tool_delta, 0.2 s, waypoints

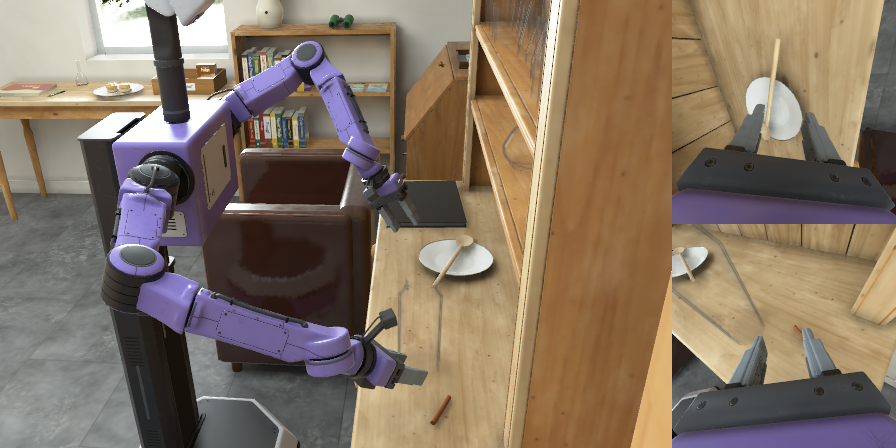R 108 758 925, 69 57 46, 55 0 -83, 48. L 149 708 1428, 51 86 -10, -77 50 39, 51. Camera 863, -2 44 90, 100 3 0

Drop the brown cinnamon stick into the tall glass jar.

R492541527508494494500 L500500500500500500500
